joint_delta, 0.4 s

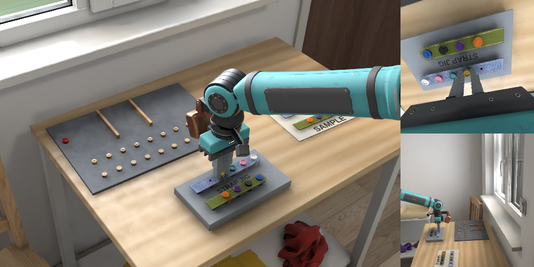R joints -3 -7 121 0 66 20, 553 21 53, 0 0 -100, 30 95 0, 16. Base. Camera 91 809 923, 43 -64 -64, -81 -59 4

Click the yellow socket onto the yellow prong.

R500506509500486500484 B500500500
